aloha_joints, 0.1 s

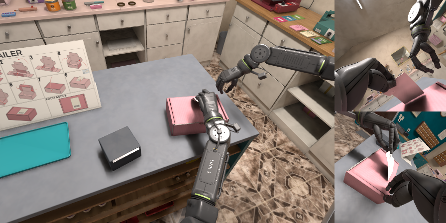R joints 68 61 -76 80 107 -55 -48, 563 -315 131, 0 0 -100, 56 83 0, 10, tips 13 28 104, 18 51 105, 3 51 105, -10 52 102, -23 53 91. L joints 31 -2 -58 84 -51 -30 79, 562 -184 167, 68 -47 -56, -52 22 -82, 0, tips 13 -35 104, 17 -42 105, 4 -44 104, -10 -39 102, -23 -41 92. Torso joints 811. Base. Camera 254 295 685, 49 -45 -75, -63 -78 5
[0.534, -0.026, -1.019, 1.465, -0.894, -0.527, 1.374, 0.00, 0.013, -0.035, 0.104, 0.017, -0.042, 0.105, 0.004, -0.044, 0.104, -0.010, -0.039, 0.102, -0.023, -0.041, 0.092, 1.188, 1.063, -1.335, 1.399, 1.869, -0.956, -0.833, 0.12, 0.013, 0.028, 0.104, 0.018, 0.051, 0.105, 0.003, 0.051, 0.105, -0.010, 0.052, 0.102, -0.023, 0.053, 0.091, 0.811, 0.000, 0.000, 0.000]

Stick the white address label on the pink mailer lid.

[0.528, -0.018, -1.033, 1.439, -0.959, -0.518, 1.469, 0.00, 0.016, -0.047, 0.099, 0.017, -0.037, 0.102, 0.003, -0.042, 0.102, -0.010, -0.039, 0.102, -0.023, -0.041, 0.092, 1.189, 1.036, -1.341, 1.389, 1.853, -0.943, -0.815, 0.12, 0.013, 0.028, 0.104, 0.018, 0.050, 0.105, 0.003, 0.051, 0.105, -0.010, 0.052, 0.102, -0.023, 0.053, 0.091, 0.811, 0.000, 0.000, 0.000]
